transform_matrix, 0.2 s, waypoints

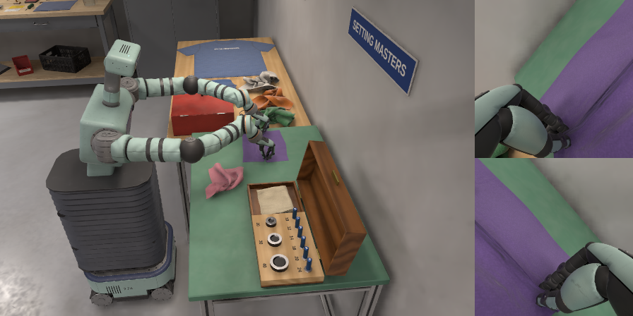R 720 -95 864, 0 0 -100, 100 -3 0, 0, tips 12 30 106, 18 41 105, 3 42 106. L 730 104 863, 0 0 -100, -100 8 0, 0, tips 12 -30 105, 18 -41 105, 3 -40 105. Base. Camera 482 -1397 1847, 7 80 -60, 100 -10 -2
right matrix: 0.035 0.999 0.001 0.720 0.999 -0.035 0.000 -0.095 0.000 0.001 -1.000 0.864; gripper: 0.000; thumb: 0.012 0.030 0.106; index: 0.018 0.041 0.105; middle: 0.003 0.042 0.106
left matrix: -0.076 -0.997 0.002 0.730 -0.997 0.076 0.004 0.104 -0.004 -0.002 -1.000 0.863; gripper: 0.000; thumb: 0.012 -0.030 0.105; index: 0.018 -0.041 0.105; middle: 0.003 -0.040 0.105
base: 0.000 0.000 0.000

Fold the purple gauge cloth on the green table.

right matrix: 0.035 0.999 0.000 0.721 0.999 -0.035 -0.003 -0.096 -0.003 0.000 -1.000 0.858; thumb: 0.013 0.045 0.101; index: 0.017 0.032 0.101; middle: 0.003 0.037 0.104
left matrix: -0.081 -0.997 0.007 0.732 -0.997 0.081 -0.005 0.104 0.004 -0.007 -1.000 0.859; thumb: 0.013 -0.043 0.100; index: 0.017 -0.032 0.101; middle: 0.004 -0.038 0.104
base: -0.001 0.001 0.001
